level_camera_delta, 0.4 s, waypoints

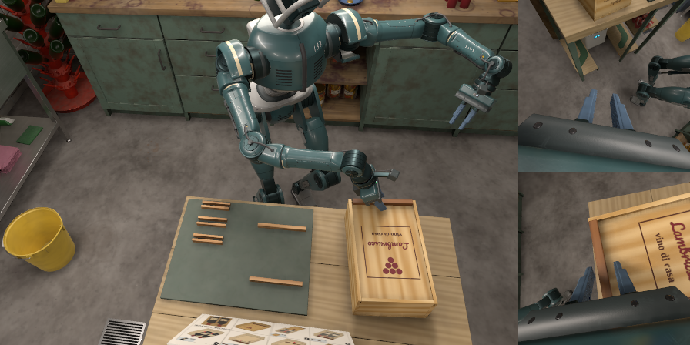R 320 1036 680, 51 86 -4, -6 -1 -100, 36. L 621 993 956, -44 82 -36, -65 -1 76, 26. Base. Camera 1158, -4 79 61, 100 5 0

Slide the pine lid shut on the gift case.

R470440502 B500500500
